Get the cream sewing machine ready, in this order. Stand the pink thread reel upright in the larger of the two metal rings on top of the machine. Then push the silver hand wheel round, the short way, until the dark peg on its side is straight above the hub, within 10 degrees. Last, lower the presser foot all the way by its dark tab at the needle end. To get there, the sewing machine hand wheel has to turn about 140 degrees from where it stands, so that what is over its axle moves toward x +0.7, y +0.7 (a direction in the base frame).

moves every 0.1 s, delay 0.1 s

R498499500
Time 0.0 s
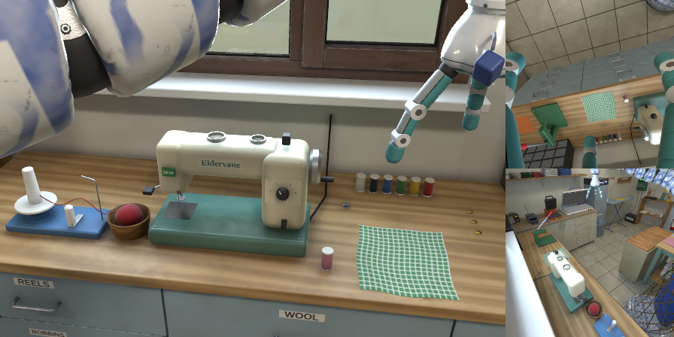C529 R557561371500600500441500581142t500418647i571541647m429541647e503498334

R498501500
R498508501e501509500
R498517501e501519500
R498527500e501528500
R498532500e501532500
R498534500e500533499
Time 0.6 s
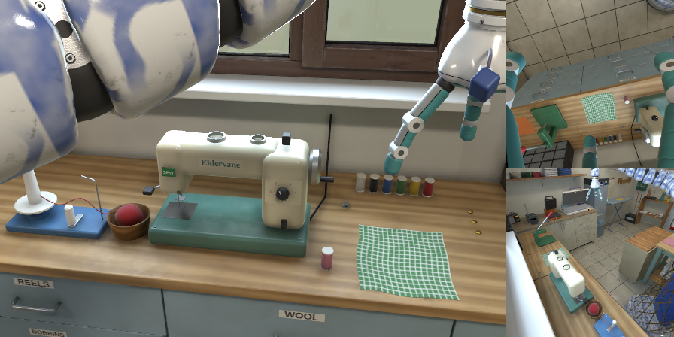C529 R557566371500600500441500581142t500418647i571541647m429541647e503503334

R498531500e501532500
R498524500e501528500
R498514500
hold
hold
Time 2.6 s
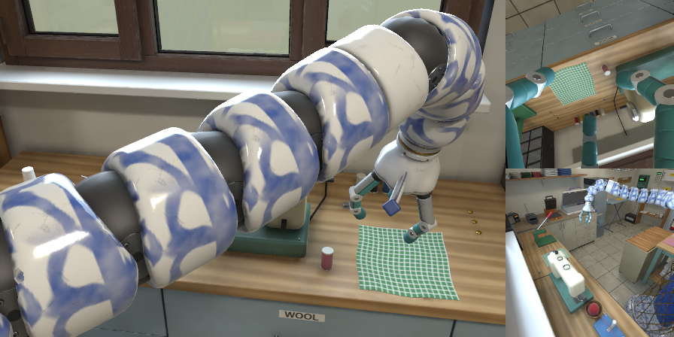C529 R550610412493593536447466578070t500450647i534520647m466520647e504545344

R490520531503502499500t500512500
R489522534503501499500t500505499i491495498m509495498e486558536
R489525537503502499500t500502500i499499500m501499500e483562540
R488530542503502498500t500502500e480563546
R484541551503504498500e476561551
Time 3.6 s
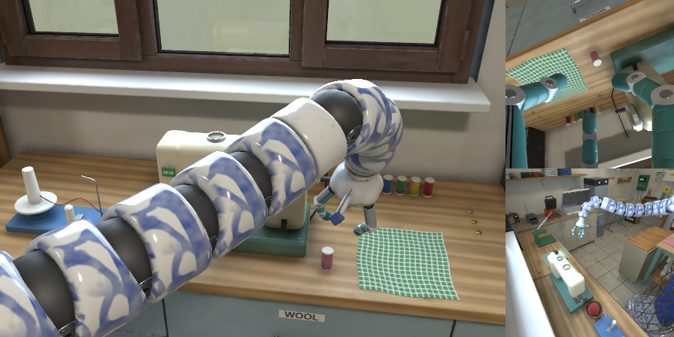C529 R542635447499591542450463579056t500464647i531518647m469518647e494573371

R489546550498505493500
R493547548498506492500
R494550546498506491500
R497548540498506490500
R497546535497506491500
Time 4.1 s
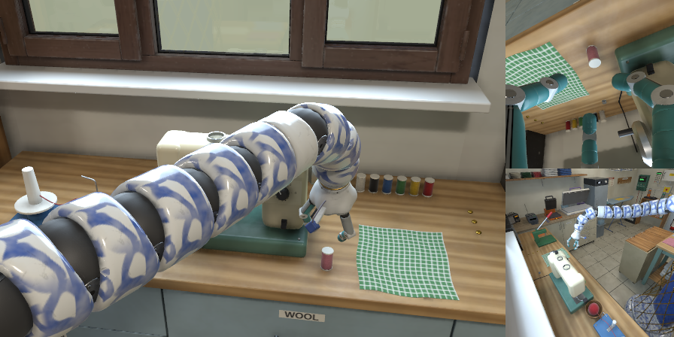C529 R540655467510592539453470583057t500464647i532518647m468518647e490579387

R500540529497506491500
R500534525498505492500
R499528519498504493500
R499520517499503494500
R499512510499503496500
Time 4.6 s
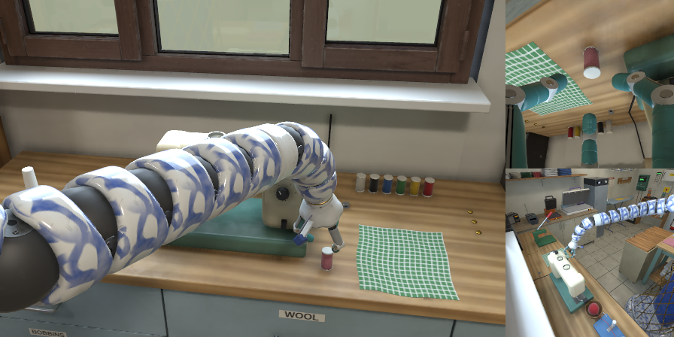C529 R540671478522591535456477587057t500464647i532518647m468518647e487585401

R499506506
hold
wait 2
R498499500
hold
hold
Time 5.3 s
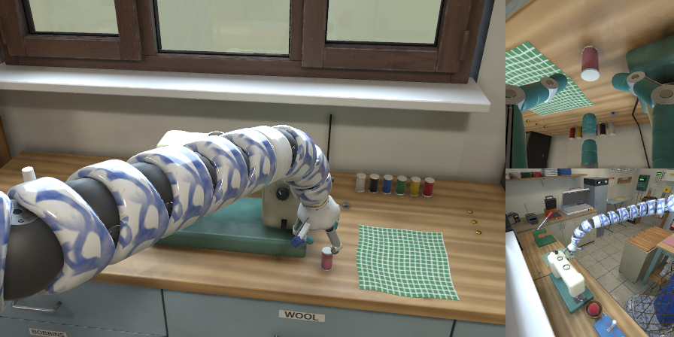C529 R540673481525591534457479588057t500464647i532518647m468518647e486586405

R497498500
hold
hold
hold
R501508503
R504517506
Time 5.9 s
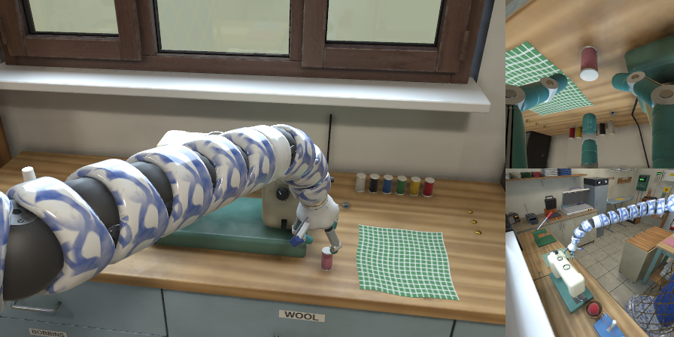C529 R539673481525591534457479588057t500464647i532518647m468518647e486586405

R506527509
R506531509
R504530507
R503526505
R501520503
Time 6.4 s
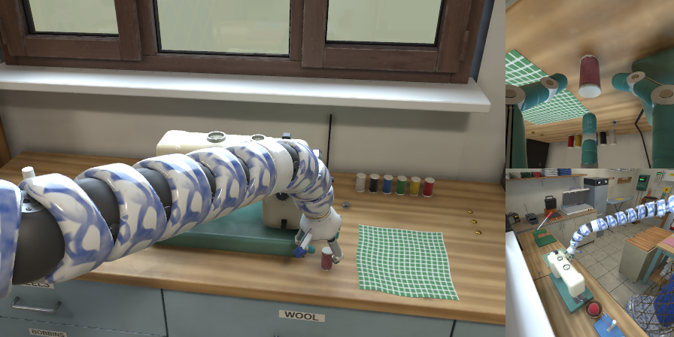C529 R542684483524591534457479588057t500464647i532518647m468518647e486594411

R500515502
R500509502
hold
hold
hold
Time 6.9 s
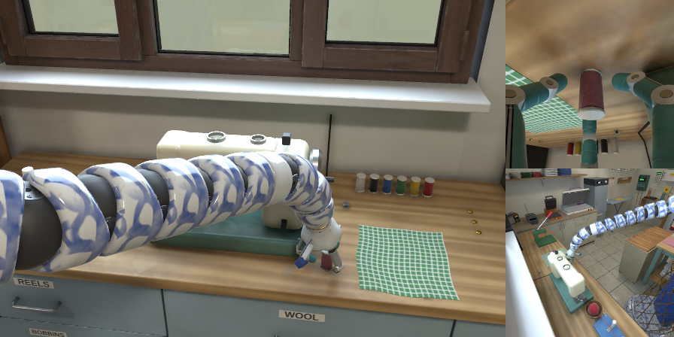C529 R542690484524591534457479588057t500464647i532518647m468518647e485598414

hold
Rt500505500i495498500m505498500
R498498499
Rt500505500
Rt500505500i496497500m504497500
R498499500t500505500i496497500m504497500
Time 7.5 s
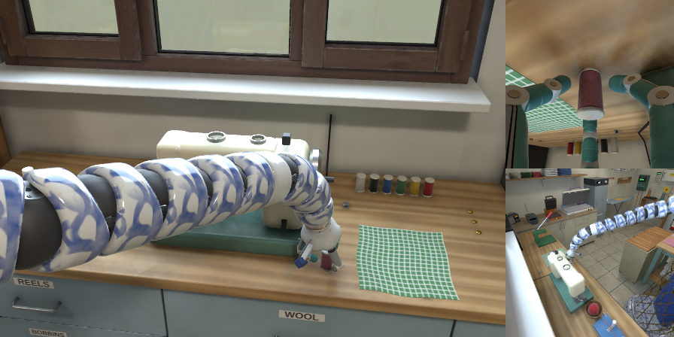C529 R542690484525591534457479588047t500469647i527516647m473516647e485598414

Rt500505500i496497500m504497500
Rt500505500i496498500m504498500
Rt500505500i496498500m504498500
Rt500505500i496498500m504498500
Rt500505500i496498500m504498500
